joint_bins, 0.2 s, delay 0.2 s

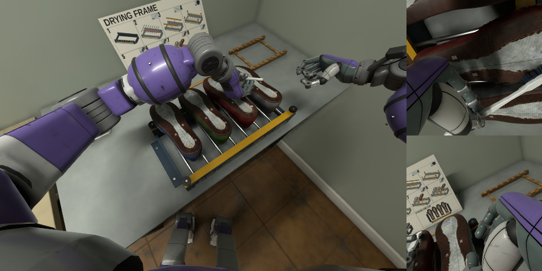R joints 52 53 -21 79 107 -62 7, 544 -261 192, -13 81 -57, 99 12 -5, 13, tips 17 27 107, 17 67 108, 6 44 74, -10 40 66. L joints 74 21 -63 98 56 -62 -140, 544 -96 172, 73 -63 -27, 48 19 86, 0, tips 15 -37 124, 21 -51 125, 5 -52 125, -12 -53 122. Torso joints 468. Base. Head 6 63. Camera 132 6 536, 45 5 -89, 10 -100 0

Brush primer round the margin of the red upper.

128 128 128 128 128 128 128 34 128 128 128 128 128 128 128 128 128 128 128 128 125 124 123 142 115 121 145 0 128 128 128 128 128 128 128 128 128 128 128 128 128 128 128 128 128 128
